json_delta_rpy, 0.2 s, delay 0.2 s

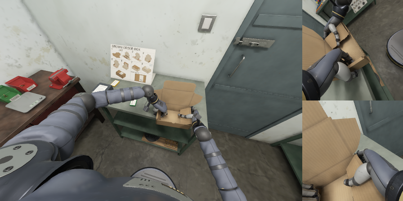R 570 -102 879, 50 71 -50, 83 -56 2, 78, tips 15 0 124, 21 92 125, 4 94 125, -12 95 121, -28 96 107. L 499 65 867, 0 14 -99, -6 99 14, 25, tips 18 -28 122, 17 -68 125, 4 -68 125, -13 -67 121, -28 -66 109. Base. Head 15 50. Camera 124 19 1473, 62 17 -77, 26 -97 0

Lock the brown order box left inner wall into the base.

{"right": {"grip": 0.82}, "left": {"grip": 0.00, "thumb": {"thumb_x": 1.6, "thumb_y": -21.9, "thumb_z": -7.6}, "index": {"index_x": -0.2, "index_y": 11.8, "index_z": -3.4}, "middle": {"middle_x": 0.7, "middle_y": 6.3, "middle_z": -1.8}, "ring": {"ring_x": 1.0, "ring_y": -0.8, "ring_z": -0.8}}}
